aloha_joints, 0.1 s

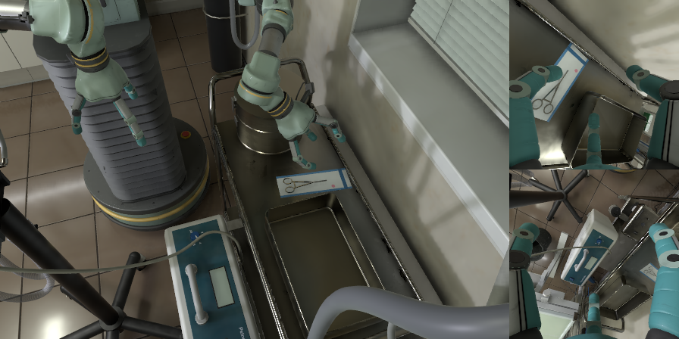R joints 112 0 -98 63 -104 114 115, 539 45 1017, 0 0 -100, 0 100 0, 142, tips 0 -82 147, 71 41 147, -71 41 147. L joints 95 47 -106 79 -158 103 72, 632 491 879, 29 60 -75, 28 70 66, 91, tips 0 54 147, 46 -27 147, -46 -27 147. Torso joints 269. Camera 1171 157 1612, -57 17 -80, 29 96 0
[1.661, 0.823, -1.842, 1.387, -2.758, 1.797, 1.257, 0.64, 0.000, 0.054, 0.147, 0.046, -0.027, 0.147, -0.046, -0.027, 0.147, 1.962, 0.005, -1.713, 1.107, -1.819, 1.989, 2.000, 1.00, 0.000, -0.082, 0.147, 0.071, 0.041, 0.147, -0.071, 0.041, 0.147, 0.269]

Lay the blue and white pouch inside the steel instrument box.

[1.624, 0.693, -1.918, 1.160, -2.629, 1.799, 1.356, 0.64, 0.000, 0.054, 0.147, 0.046, -0.027, 0.147, -0.046, -0.027, 0.147, 1.965, 0.005, -1.722, 1.109, -1.806, 1.979, 2.004, 1.00, 0.000, -0.082, 0.147, 0.071, 0.041, 0.147, -0.071, 0.041, 0.147, 0.269]
